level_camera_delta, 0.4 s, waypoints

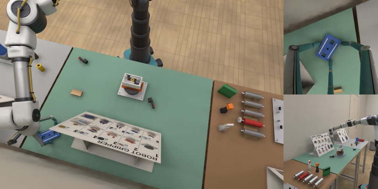R -459 863 148, 0 100 0, -44 0 90, 86, tips 0 -50 200, 43 25 199, -43 25 199. Base. Camera 875, 2 92 39, 100 -2 0

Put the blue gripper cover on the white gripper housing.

R500503500500500500475t500508500i494496501m507496501 B500500500
